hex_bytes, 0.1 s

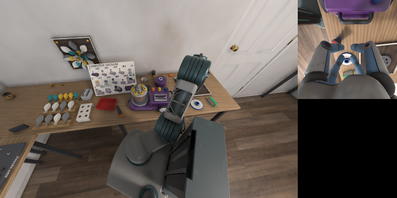R 291 606 540, -1 100 -1, 69 1 72, 33, tips 0 -25 157, 26 0 158, 0 26 158, -26 0 158. Base. Head -69 52. Camera 778, 0 79 62, 100 0 0

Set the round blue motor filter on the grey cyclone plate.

7148D28A0800800800CBD800800800800800800800800800800800800800800800800800
